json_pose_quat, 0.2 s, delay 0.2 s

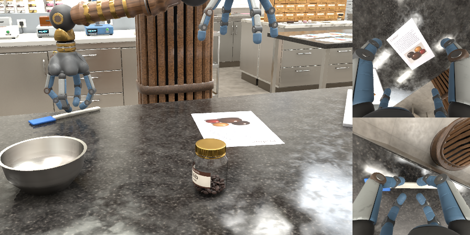R 378 -495 936, 0 0 -100, 35 93 0, 51, tips 0 -37 177, 33 0 176, 0 34 176, -33 0 176. L 645 -25 1181, 0 0 -100, 0 -100 0, 195, tips 0 110 179, 110 0 179, 0 -110 179, -110 0 179. Camera 1628 -487 1291, -91 26 -32, 27 96 -1
{"right": {"position": [0.378, -0.495, 0.936], "rotation": [0.000, -0.180, -0.984, -0.001], "gripper": 0.051, "thumb": [0.000, -0.037, 0.177], "index": [0.033, 0.000, 0.176], "middle": [0.000, 0.034, 0.176], "ring": [-0.033, 0.000, 0.176]}, "left": {"position": [0.645, -0.025, 1.181], "rotation": [0.001, -1.000, 0.000, 0.001], "gripper": 0.195, "thumb": [0.000, 0.110, 0.179], "index": [0.110, 0.000, 0.179], "middle": [0.000, -0.110, 0.179], "ring": [-0.110, 0.000, 0.179]}}

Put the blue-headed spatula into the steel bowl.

{"right": {"position": [0.378, -0.498, 0.914], "rotation": [-0.001, -0.180, -0.984, 0.002], "gripper": 0.066, "thumb": [0.000, -0.043, 0.179], "index": [0.042, 0.000, 0.179], "middle": [0.000, 0.043, 0.179], "ring": [-0.042, 0.000, 0.179]}, "left": {"position": [0.645, -0.024, 1.181]}}
